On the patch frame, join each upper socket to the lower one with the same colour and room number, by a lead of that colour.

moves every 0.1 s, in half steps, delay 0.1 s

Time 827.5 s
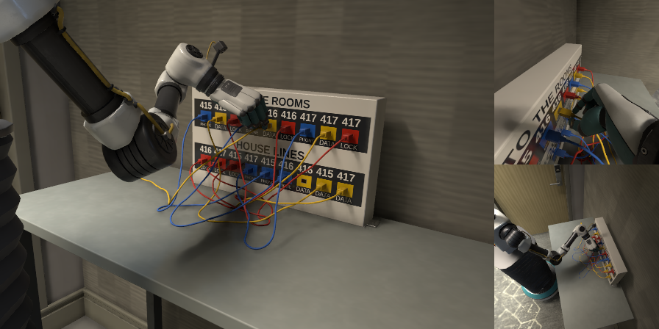C515 R509539491541581542579492439001t515534624i516559626m507543574r490540566l479540559e457537415

Rt500504500i501494500
Ri500496500
Rt500505498i501493497r500500499
Rt501511496i502488495m500500497r500500497l500500498
Rt501509497i502490496
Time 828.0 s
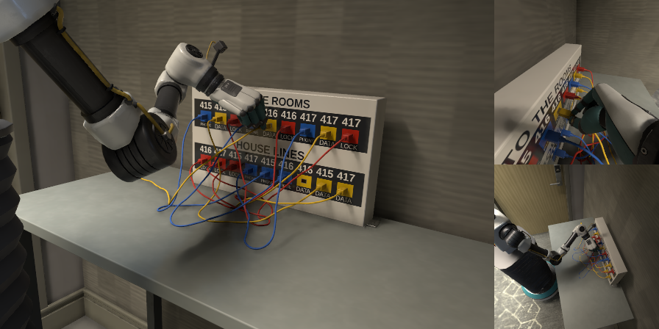C515 R509539491541581542579492439000t515537625i516556626m507543574r490540566l479540559e457537415

R502496499t501510497i502489496m500500497r500500497l500500497
R504496499t501511497i502488496m500500497r500500497
R505496503t501510497i502489496m500500497l501501498
R504496507t501512496i502487495m500500497r500500497l501501498
R503496513t502514495i502485494m500500497r500500497l500501498
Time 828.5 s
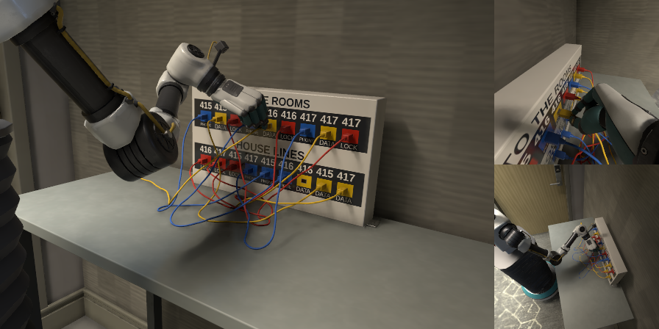C515 R510539491541581542579492439000t514538624i516555626m507544569r490540561l479540555e457537415

R503498519t503516495i503483494m500500497l500500498
R504500523t503517494i503481493m500500497r500501497l500500498
R505500527t504519493i504479491m500500497l500500498
R506500526t504519492i505476490
R505500527t504517494i504478491m500501498r499501499l500501499
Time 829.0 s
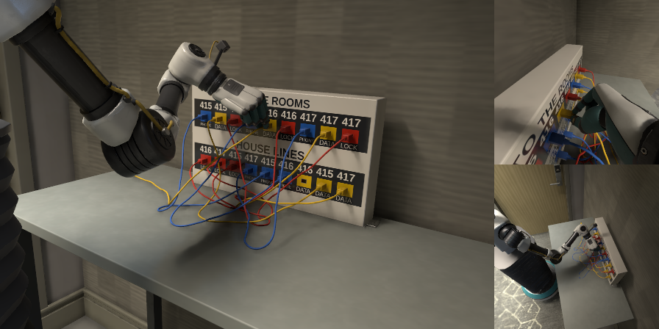C515 R511538492542581541578492438000t513541624i516557627m507544564r491541557l479541552e456536417

R505502527t504515495i504479492
Rt503509497i503484494m500501500r499502500
Rt503504498i502487496m500500502r500501502l500499501
Rt503505498i502486496m500499504r500500503l500499502
Rt503506498i503484495l501499503
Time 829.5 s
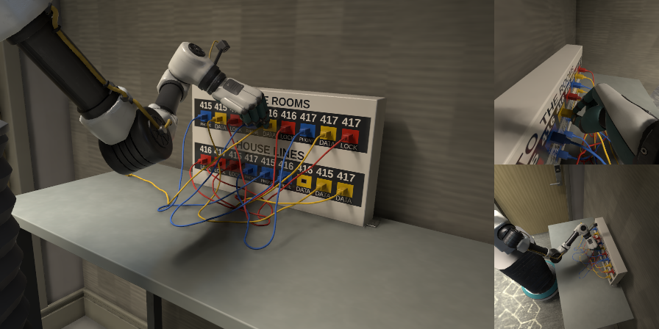C515 R510538493542581541578491437000t513542623i515559627m507545564r490542558l478541552e455535419

R507502521t503508498i503482495
R506502513i503481494l501500501
R505502506t503509497i503480493
R503502500t503511496i504479493m500500499r500500499l500500499
R500502497t502506498i502486496
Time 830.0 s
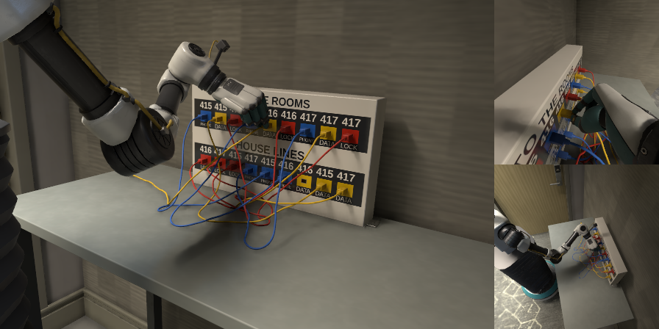C515 R511538492542581542578492438000t513541624i516557627m507544567r490542560l479540554e456536418

R497502497t502506498m500500501r500499500l500500501
R496500498
hold
Rt501508498m500500501r500500502
hold
R497500500
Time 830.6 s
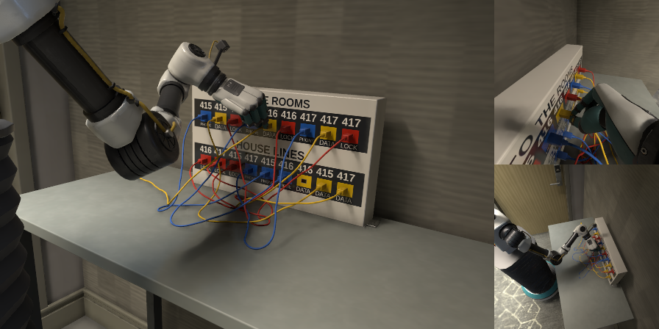C515 R511538491541580543579492439000t515539624i516556627m507544568r490541561l478540555e457536415

Ri502489496m500500501
R497496500t501503499i501494498m500500502r500500501l500499501
R496492498t501494500i500504499m499500504r500500502l500500502
R493484498t500487500i499512499m499500505l500500502
R492476496t500487500i499512499r500500502l500500502
R492476496m500500502r500500502
